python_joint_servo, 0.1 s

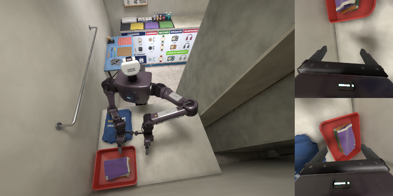R joints 25 1 -33 116 -5 -107 -57, 522 -17 271, 55 5 -83, 83 8 56, 110. L joints 122 48 -116 127 -71 -18 81, 502 187 270, 55 5 -83, -83 -8 -56, 110. Torso joints 770. Base. Camera 612 218 1212, -51 -9 -85, -15 99 -2
right.servo_j([0.438, 0.020, -0.584, 2.028, -0.086, -1.860, -0.991])
right.gripper.move(0.110)
left.servo_j([2.129, 0.834, -2.027, 2.210, -1.242, -0.310, 1.419])
left.gripper.move(0.110)
torso.move(0.770)
base.move(0.000, 0.000, 0.000)

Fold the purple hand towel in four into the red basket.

right.servo_j([0.441, 0.012, -0.575, 1.999, -0.088, -1.841, -1.002])
right.gripper.move(0.070)
left.servo_j([2.129, 0.834, -2.027, 2.209, -1.242, -0.310, 1.418])
